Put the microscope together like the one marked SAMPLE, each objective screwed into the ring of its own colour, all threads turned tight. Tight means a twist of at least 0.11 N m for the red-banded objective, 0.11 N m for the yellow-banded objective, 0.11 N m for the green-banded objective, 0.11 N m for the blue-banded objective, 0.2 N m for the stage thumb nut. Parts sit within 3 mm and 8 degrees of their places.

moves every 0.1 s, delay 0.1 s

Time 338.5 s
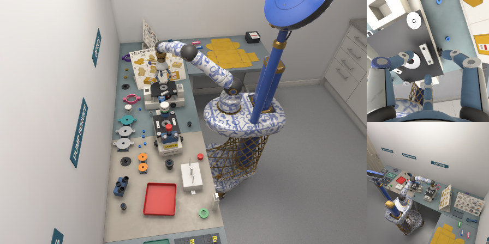C548 R463774596499600498558502582061t500463647i533519647m465520647e512683538

R512486460501454500500t500512500i489494500m510494500
R512491459501455500500t500505500i495497500m510494500
R512496460501460500500t500504500i496497500m504497500
R510504469501474500500t500502500m504497500
R505511482500488499500t500504499i495497498m503498499
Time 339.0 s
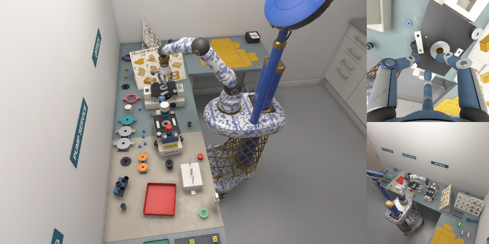C548 R470771576498600501489499599037t500474647i523513647m476514647e525670529

R501509492t500501500i499500500m502499500
hold
R501500500
hold
hold
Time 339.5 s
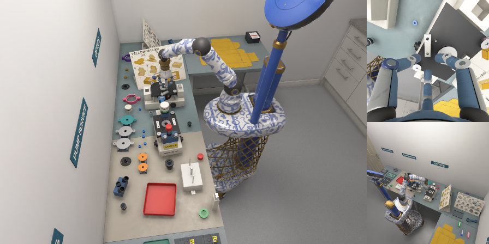C548 R470773574499600500486500599034t500475647i522513647m478513647e525670529

hold
R500509499
R500519499
R500523499
R500521500
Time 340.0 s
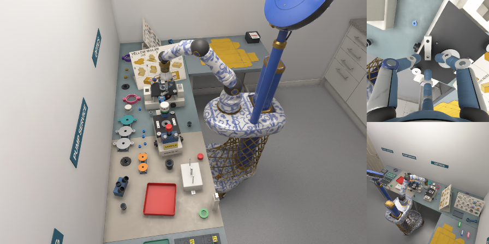C548 R470780574500600500486500599034t500475647i522513647m478513647e522672529

R500516500
R500511500
R500506500
hold
hold
